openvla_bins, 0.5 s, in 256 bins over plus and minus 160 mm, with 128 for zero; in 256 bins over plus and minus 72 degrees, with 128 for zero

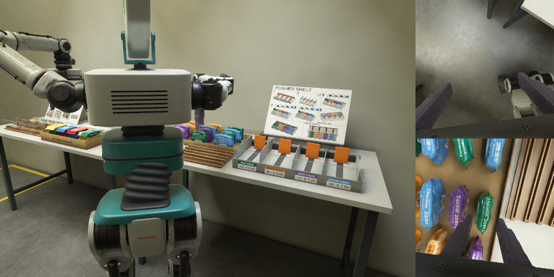R -48 -88 1611, -2 96 30, -43 26 -87, 46. L -623 -143 1227, -2 95 30, 98 -4 19, 128. Base. Camera 531, 2 -95 -30

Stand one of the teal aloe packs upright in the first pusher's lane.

128 170 142 128 130 129 92 128 128 128 128 128 128 255 128 128 128
